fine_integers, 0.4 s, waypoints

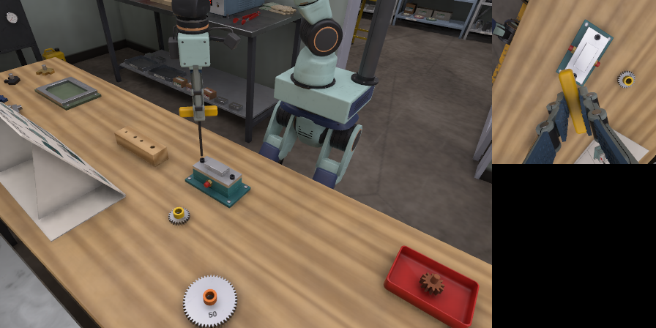R 502 -56 215, 0 0 -100, 69 72 0, 17. Base. Camera 964 439 596, -62 -47 -63, -62 78 3
50168,-5565,21484,11699,29132,20,1667,0,0,0

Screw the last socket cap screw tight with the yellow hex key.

50204,-5496,19803,13412,28388,13,30,-14,10,0
